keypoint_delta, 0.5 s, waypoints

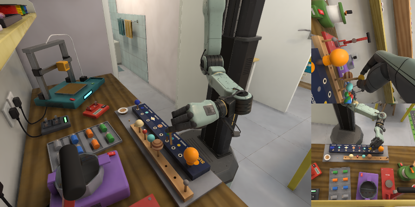R 48 378 459, -82 54 18, -51 -55 -66, 8, tips 20 35 149, 21 72 150, 8 53 82, -14 50 73. Camera 520, -1 51 86, 100 2 0

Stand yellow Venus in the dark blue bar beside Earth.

R528551511474461499487470506t500507499i501494499m500500501r500500500
